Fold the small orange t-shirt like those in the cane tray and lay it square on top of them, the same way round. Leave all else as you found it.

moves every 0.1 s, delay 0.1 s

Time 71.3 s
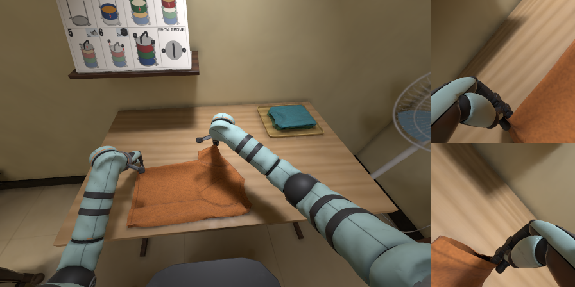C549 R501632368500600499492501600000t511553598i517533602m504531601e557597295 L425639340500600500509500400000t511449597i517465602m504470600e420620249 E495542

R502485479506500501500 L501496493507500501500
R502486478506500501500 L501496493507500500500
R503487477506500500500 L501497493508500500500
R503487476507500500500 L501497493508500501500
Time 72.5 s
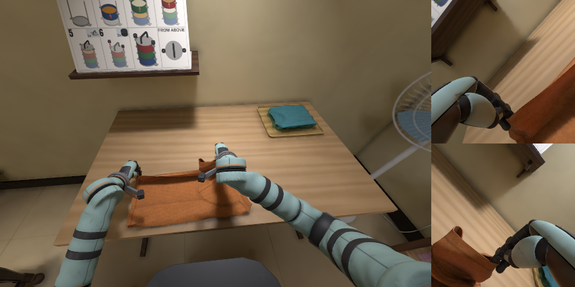C548 R504622339497595531492469595000t510553598i517533602m504531601e571614276 L426638333497594534508534406000t511449597i517465602m504470600e419624227 E495542

R504501478506500500500e511505487 L501499491507500500500
R503503478505500500500e511504488 L502499491506500501500
R503504479504500500500 L502500491505500501500
R503506480504500500500 L502501491505500500500
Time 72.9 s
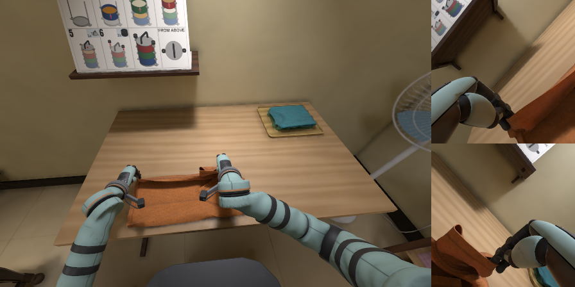C548 R505623330497592539492461592000t510553598i517533602m504531601e575617270 L427638329496590542508543410000t511449597i517465602m504470600e420625220 E495542

R503508481504500501500 L502501491505500500500
R502509482504500501500 L501501491504500501500
R502509483503500500500 L501501491504500501500
R502510484502500500500 L501501493503500500500
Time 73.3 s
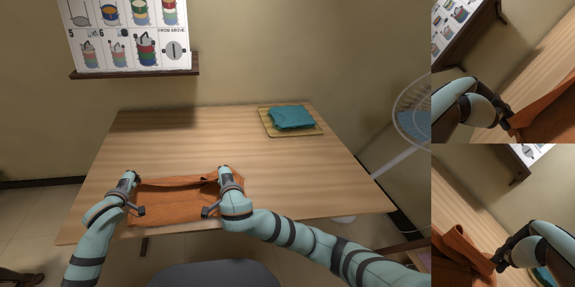C548 R506627322496590544493456589000t510553598i517533602m504531601e579619263 L427639326495587548508549413000t511449597i517465602m504470600e421624214 E495542

R502509485e507501492 L501502493502500500500
R502510486501500500500 L501502494502500500500
R502510487 L501502494502500500500
R502510488 L501502494
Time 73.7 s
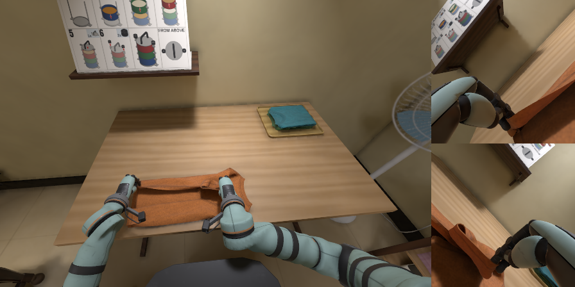C548 R507632316496589546493454588000t510553598i517533602m504531601e582620259 L428640324495586551508552415000t511449597i517465602m504470600e422624209 E495542

R502510489501500500500 L501502494501500500500
R501506493
hold
hold
